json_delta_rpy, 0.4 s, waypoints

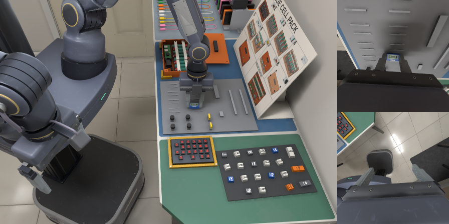R 327 -263 277, 0 0 -100, 0 -100 0, 110. L 458 209 24, 7 -15 -99, 92 40 1, 35. Base. Camera 629 -432 777, -25 58 -77, 92 40 1

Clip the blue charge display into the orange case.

{"left": {"position": {"x": 0.1, "y": 1.0, "z": 8.2}, "rotation": {"roll": 0.0, "pitch": 0.1, "yaw": 0.0}, "grip": 0.23}, "base": {"forward": 0.0, "left": -0.1, "turn_left": 0.0}}
